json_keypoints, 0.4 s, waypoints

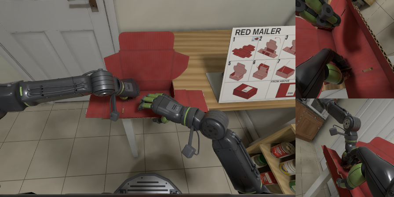R 354 -4 876, 30 50 -82, 42 70 58, 56, tips 15 12 124, 21 83 126, 4 83 125, -13 83 122, -28 85 109. L 474 91 818, 38 30 -87, -33 93 17, 0, tips 14 -36 124, 22 -49 122, 5 -51 123, -10 -43 56, -22 -42 51. Base. Head 0 54. Camera 92 -1 1332, 59 0 -81, 0 -100 0
{"right": {"points": [318.4, -63.8, 973.5, 337.9, -30.9, 853.5, 370.3, 22.3, 897.6], "thumb": [14.6, 11.7, 124.2], "index": [21.3, 83.3, 125.5], "middle": [3.9, 82.7, 125.3], "ring": [-12.9, 82.9, 121.5], "little": [-27.9, 85.3, 109.3]}, "left": {"points": [428.3, 55.4, 922.7, 471.1, 100.2, 819.4, 477.6, 81.6, 816.0], "thumb": [13.8, -36.1, 124.3], "index": [21.6, -49.3, 122.1], "middle": [5.4, -50.8, 122.9], "ring": [-10.0, -43.3, 55.6], "little": [-22.1, -42.4, 50.7]}, "base": [0.0, 0.0, 0.000], "head": [0.000, 0.944]}

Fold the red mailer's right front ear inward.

{"right": {"points": [320.4, -86.2, 982.1, 338.4, -53.8, 861.3, 370.5, 2.1, 906.9], "thumb": [15.0, 9.2, 124.2], "index": [21.3, 84.3, 125.5], "middle": [3.9, 83.7, 125.3], "ring": [-12.9, 84.9, 121.5], "little": [-27.9, 86.2, 109.3]}, "left": {"points": [428.1, 59.1, 909.2, 469.2, 105.3, 805.9, 475.7, 86.8, 802.1], "thumb": [16.6, -52.1, 119.1], "index": [22.1, -49.2, 122.5], "middle": [5.4, -50.6, 122.8], "ring": [-10.2, -43.5, 55.6], "little": [-21.7, -42.4, 50.7]}, "base": [-0.1, 0.0, 0.000]}
